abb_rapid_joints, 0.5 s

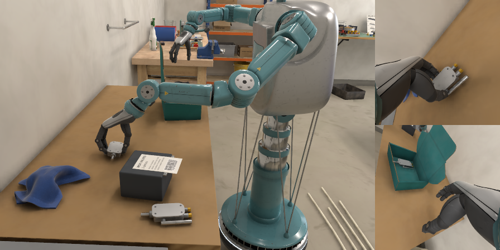R joints 103 72 -100 119 88 -49 3, 456 -252 1028, 0 0 -100, 72 70 0, 83, tips 15 -2 124, 22 96 125, 4 96 125. L joints 51 36 -29 57 34 -54 5, 646 441 873, 4 14 -99, -100 -5 -4, 38, tips 14 -19 124, 21 -72 125, 4 -73 125. Torso joints 332. Base. Camera 415 1293 1331, 0 -92 -40, -100 -1 2
T_ROB_R: MoveAbsJ [103.0,71.5,-99.6,118.6,88.2,-49.3,3.4], vmax, fine, tool0;
T_ROB_R: g_MoveTo 82.9;
T_ROB_R: Set_thumb [15.0,-2.2,124.2];
T_ROB_R: Set_index [21.6,95.6,125.4];
T_ROB_R: Set_middle [3.8,95.8,125.4];
T_ROB_L: MoveAbsJ [51.3,36.0,-29.1,57.4,34.1,-53.7,4.8], vmax, fine, tool0;
T_ROB_L: g_MoveTo 37.9;
T_ROB_L: Set_thumb [14.1,-19.3,124.1];
T_ROB_L: Set_index [20.8,-71.9,124.7];
T_ROB_L: Set_middle [3.8,-72.6,124.5];
Set_torso [331.8];
Set_base [0.0,0.0,0.0];

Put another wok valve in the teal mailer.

T_ROB_R: MoveAbsJ [103.0,71.6,-99.6,118.6,88.2,-49.2,3.3], vmax, fine, tool0;
T_ROB_R: g_MoveTo 83.1;
T_ROB_R: Set_thumb [15.0,-2.2,124.3];
T_ROB_R: Set_index [21.5,95.9,125.3];
T_ROB_R: Set_middle [3.9,96.0,125.4];
T_ROB_L: MoveAbsJ [52.4,37.4,-28.7,60.7,34.5,-57.7,5.3], vmax, fine, tool0;
T_ROB_L: g_MoveTo 23.2;
T_ROB_L: Set_thumb [18.1,-50.1,115.4];
T_ROB_L: Set_index [19.9,-53.3,119.8];
T_ROB_L: Set_middle [4.1,-64.1,122.2];
Set_base [0.0,0.2,0.0];
